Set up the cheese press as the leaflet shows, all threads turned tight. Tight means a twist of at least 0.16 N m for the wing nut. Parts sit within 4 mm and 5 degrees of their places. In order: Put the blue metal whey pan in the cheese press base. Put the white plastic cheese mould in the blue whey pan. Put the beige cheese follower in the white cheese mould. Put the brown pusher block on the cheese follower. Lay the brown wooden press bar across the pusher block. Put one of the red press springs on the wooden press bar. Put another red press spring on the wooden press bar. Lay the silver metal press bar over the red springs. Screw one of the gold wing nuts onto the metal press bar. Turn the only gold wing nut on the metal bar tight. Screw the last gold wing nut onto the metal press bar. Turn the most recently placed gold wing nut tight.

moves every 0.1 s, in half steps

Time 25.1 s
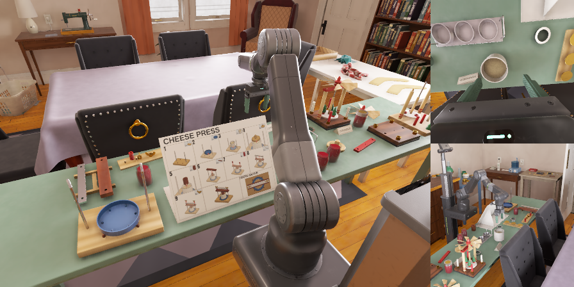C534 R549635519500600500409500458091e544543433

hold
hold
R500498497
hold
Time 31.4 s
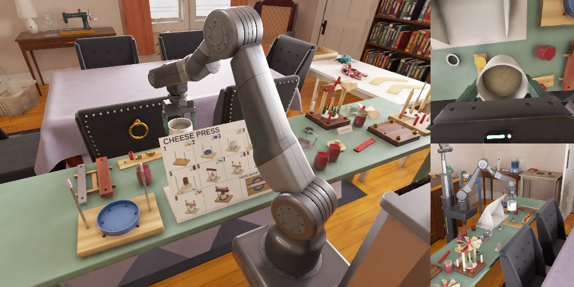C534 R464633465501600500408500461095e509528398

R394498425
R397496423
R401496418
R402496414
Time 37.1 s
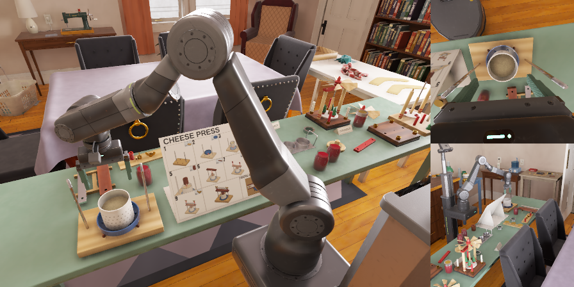C534 R422630393500600500407500463108e495525364

R502366529
R505372542
R511378557
R522390574
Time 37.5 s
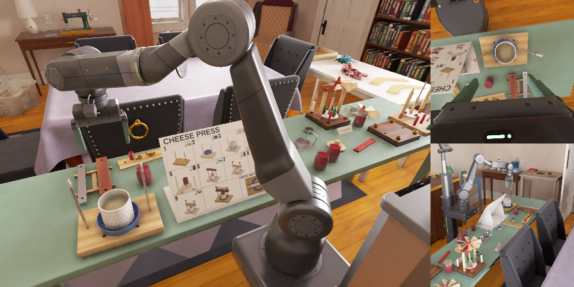C534 R423603403500600500407500463108e504520365

R532404589
R546426601
R561446607
R573468608
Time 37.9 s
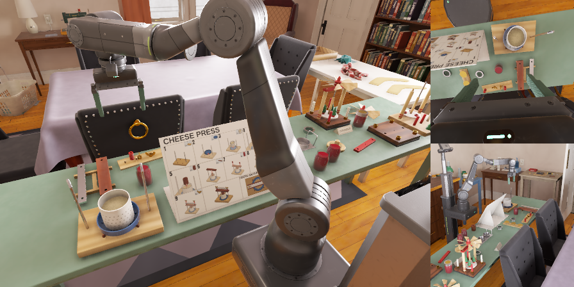C534 R434589425500600499407499463108e509519372

R582484606
R591500601
R596512598
R600522592
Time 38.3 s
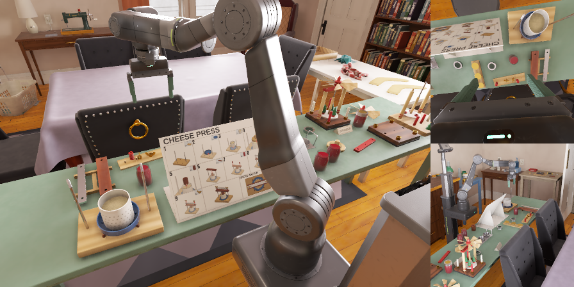C534 R453590447500600499407499463108e516518380

R600528587
R604532581
R605534580
R609534578
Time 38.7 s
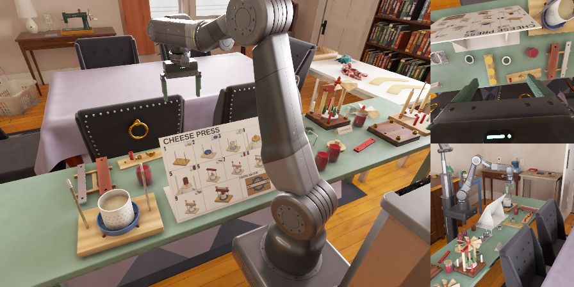C534 R475597465500600499407499463108e522518388

R610534574
R611534571
R613536567
R614536566
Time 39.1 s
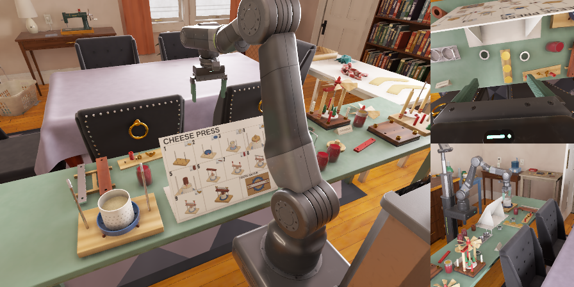C534 R499605481500600499407499463108e528519396

R615534563
R616534562
R617534559
R618534558
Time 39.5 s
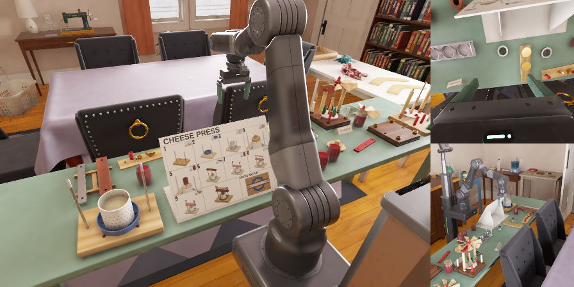C534 R524613494499600499407499463108e535523406

R620534554
R620534551
R621534548
R621534545
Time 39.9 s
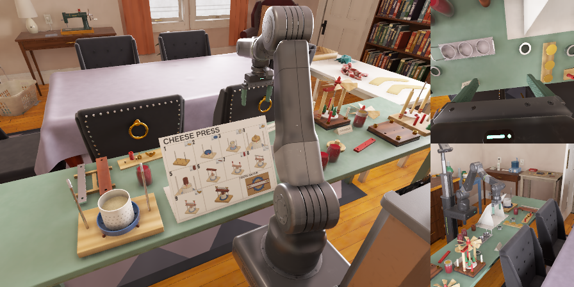C534 R550620506499600499407499463108e544529417

R623536541
R625534540
R625534537
R626534531
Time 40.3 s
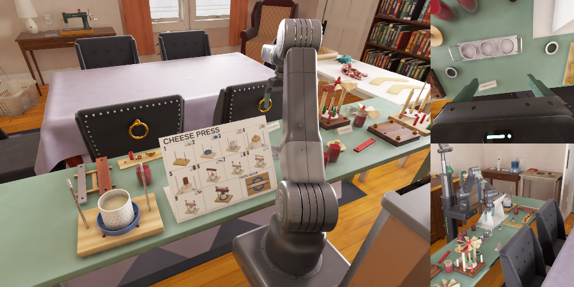C534 R577628514499600499407499463108e556537428

R626534526
R627534523
R629534519
R629534513
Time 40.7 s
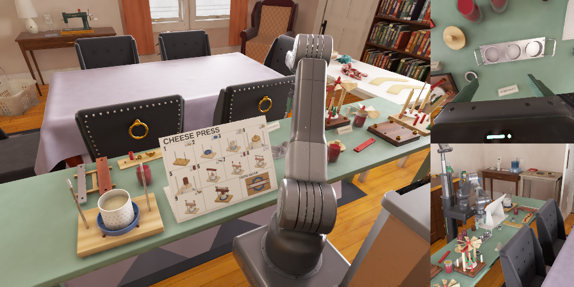C534 R605636520499600499407499463108e570548437

R629534506
R629534496
R630534488
R627532475
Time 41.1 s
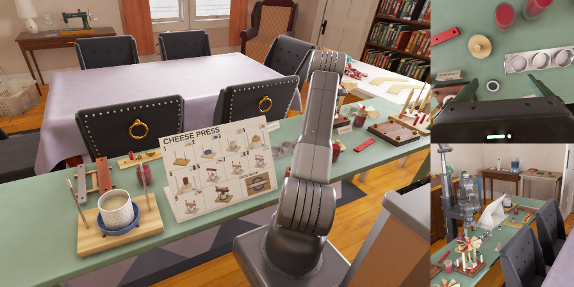C534 R633644519499600499407499463108e585560442

R620534465
R599544458
R576556458
R544564471
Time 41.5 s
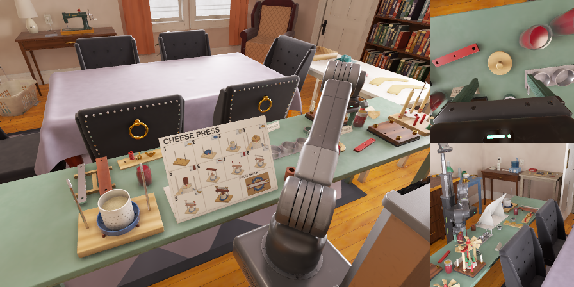C534 R653655511499600499407499463108e598568441

R516564485
R501552494
R499534498
R499516498
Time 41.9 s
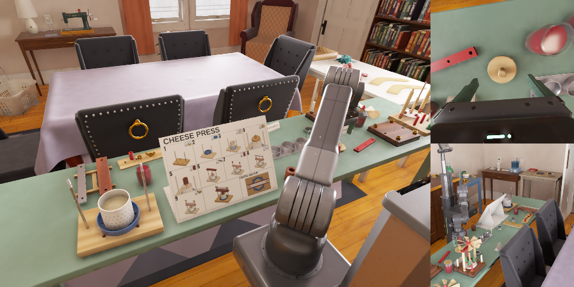C534 R654665510500600499407500463108e600573442

hold
hold
hold
hold
R498498497
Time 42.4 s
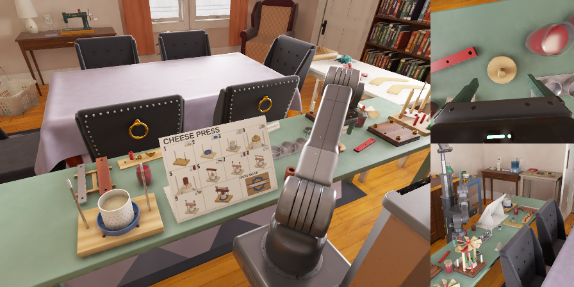C534 R654665510500600500407500463108e600573442

R496498495
hold
hold
hold
R499508496500500500460
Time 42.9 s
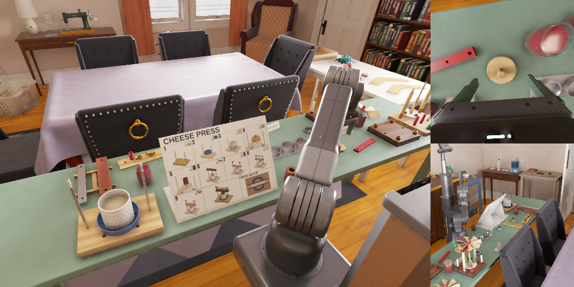C534 R653665510500600500407500463108e600572442

R499522496500500500460
R500538497500500500460
R500546497
R500540497
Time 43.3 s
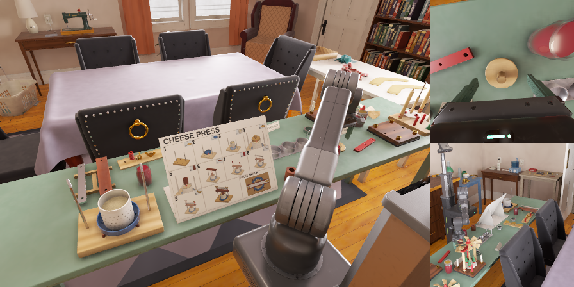C534 R653673510500600499407499463108e601576443

R500528497
R498512497
R498504497
R499498498502500499460
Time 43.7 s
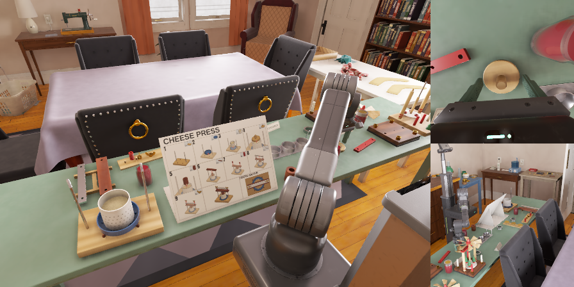C534 R653677510500600499407500463077e601578444

R500498497502500499467
hold
hold
hold
